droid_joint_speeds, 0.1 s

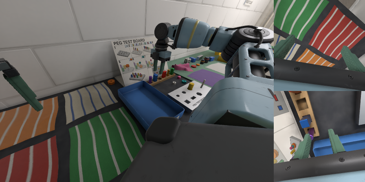R joints 40 109 -1 92 108 -94 -69, 408 -591 115, -1 -1 -100, -94 34 0, 42. L joints 155 11 -82 88 120 -103 82, 432 -2 239, 0 0 -100, 0 100 0, 110. Torso joints 294. Base. Head -54 37. Camera 199 -71 369, 46 -65 -60, -81 -58 0

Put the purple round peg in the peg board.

[-0.92, 0.25, 0.54, -0.26, 0.24, 0.30, -0.03, 0.62, 0.00, 0.00, 0.00, 0.00, 0.00, 0.00, 0.00, 0.00, 0.000, 0.000, 0.000, 0.00, 0.00, 0.00]
